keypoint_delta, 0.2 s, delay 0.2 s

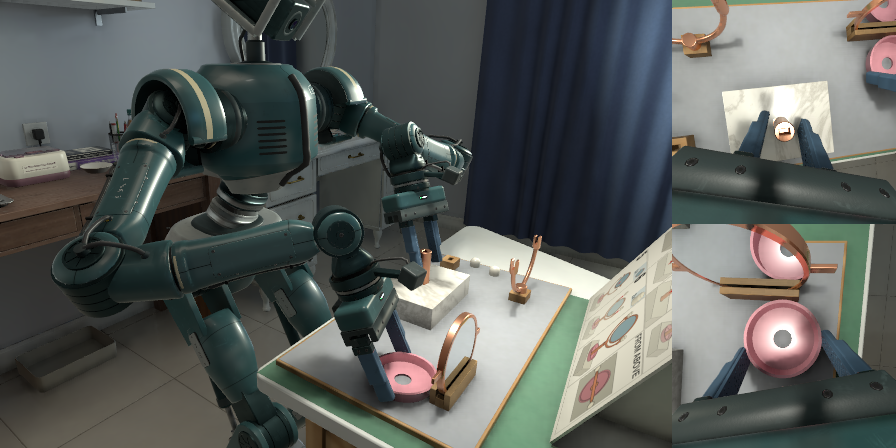R 83 401 535, 38 91 -14, -35 1 -94, 89. L 162 332 754, 21 92 -32, -83 0 -56, 38. Base. Camera 429, 0 34 94, 100 -1 0

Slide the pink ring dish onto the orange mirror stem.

R497496502496500491503500510 L501491499494502500502502504 B500500500
